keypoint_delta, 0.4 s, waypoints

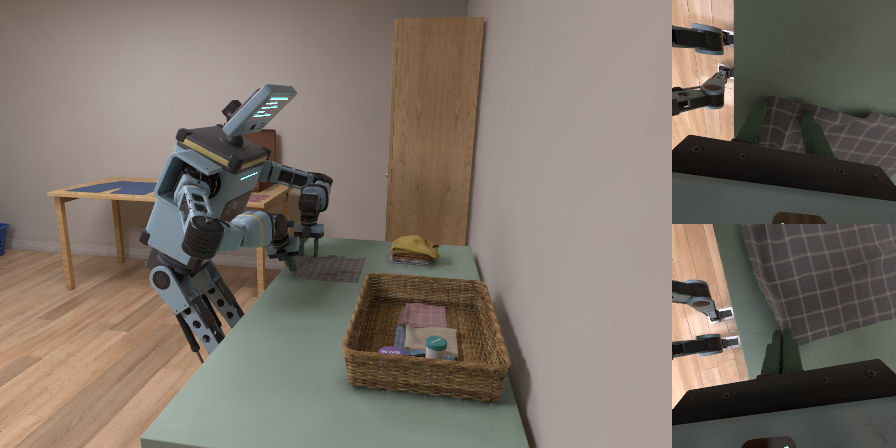R -146 584 1624, 27 87 42, 96 -21 -20, 2. L -100 607 1849, 0 100 -1, 98 0 -20, 44. Base. Camera 622, 0 25 97, 100 -1 0

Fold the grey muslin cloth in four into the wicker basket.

R500500500505499499496501500 L508497498499500501499499501 B500500500
